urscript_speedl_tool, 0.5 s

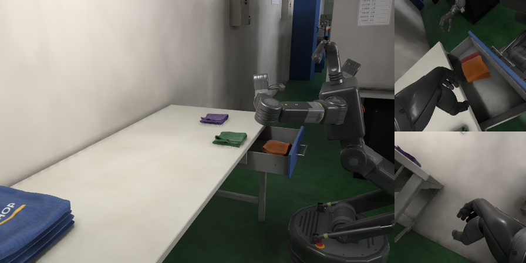R 609 666 2139, -66 71 27, -65 -71 29, 34, tips 15 22 124, 21 72 126, 4 72 125, -12 71 122, -27 74 109. L 340 518 1637, -8 98 -20, -40 -21 -89, 44, tips 15 -17 124, 21 -77 125, 4 -76 126, -12 -77 122, -27 -79 109. Base. Camera 1405, -1 33 94, 100 3 0

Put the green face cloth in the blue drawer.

speedl(in_tool([0.000, 0.000, 0.000, 0.00, 0.00, 0.00]), a=5) # right
rq_move(163) # right
set_thumb([0.000, 0.000, 0.000]) # right
set_index([0.000, 0.000, 0.000]) # right
set_middle([0.000, 0.000, 0.000]) # right
set_ring([0.000, 0.000, 0.000]) # right
set_little([0.000, 0.000, 0.000]) # right
speedl(in_tool([-0.132, 0.092, 0.008, 0.02, 0.01, -0.02]), a=5) # left
rq_move(137) # left
set_thumb([0.000, 0.000, 0.000]) # left
set_index([0.000, 0.000, 0.000]) # left
set_middle([0.000, 0.000, 0.000]) # left
set_ring([0.000, 0.000, 0.000]) # left
set_little([0.000, 0.000, 0.000]) # left
set_base([0.000, 0.000, 0.000])
